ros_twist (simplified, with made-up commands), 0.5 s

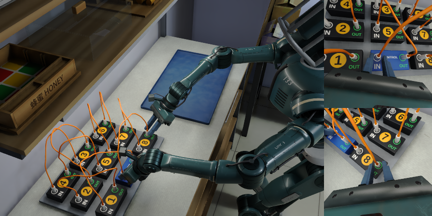R 638 127 888, 53 35 -77, 56 -83 1, 24. L 693 362 883, 58 -28 -76, -43 -90 0, 24. Base. Camera 451 1127 1882, 10 -75 -65, -99 -13 0

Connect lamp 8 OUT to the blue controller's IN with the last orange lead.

right_twist: {linear: {x: -0.024, y: -0.015, z: 0.216}, angular: {x: 0.00, y: 0.00, z: 0.00}}
right_gripper: {position: 0.024}
left_twist: {linear: {x: -0.037, y: -0.014, z: 0.214}, angular: {x: 0.00, y: 0.00, z: 0.00}}
left_gripper: {position: 0.024}
cmd_vel: {linear: {x: 0.000, y: 0.000}, angular: {z: 0.000}}
